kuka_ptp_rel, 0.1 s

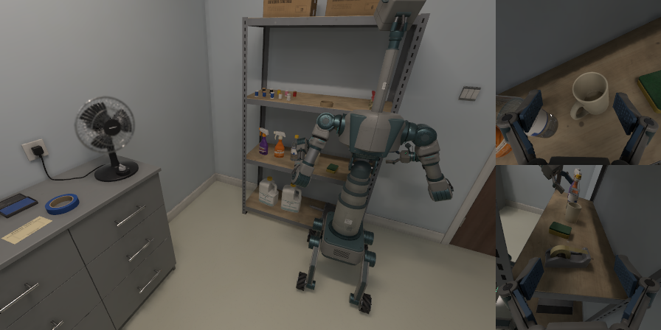R joints 2 30 6 112 -76 79 -91, 399 -182 185, 17 96 -23, 94 -8 34, 96. L joints -21 11 25 138 48 -54 133, 400 320 163, 87 -22 -45, -38 -87 -32, 96. Torso joints 245. Base. Camera -1296 173 893, 82 32 -48, 37 -93 1

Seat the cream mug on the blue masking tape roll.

R: PTP_REL {A1 -2.37, A2 0.84, A3 2.39, A4 0.75, A5 1.69, A6 0.88, A7 -0.88}
L: PTP_REL {A1 3.41, A2 1.34, A3 -1.55, A4 -0.20, A5 -2.88, A6 -6.38, A7 4.22}
